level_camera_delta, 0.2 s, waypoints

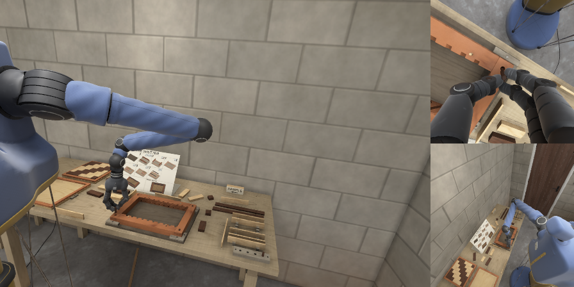R -482 697 936, -5 100 -5, -96 -6 -26, 0, tips 0 -9 176, 15 13 178, -15 4 176. Base. Camera 790, 3 29 96, 100 -9 0

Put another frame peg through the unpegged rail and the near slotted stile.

R502503495500500502500t500508497i500486494m500497499 B500500500
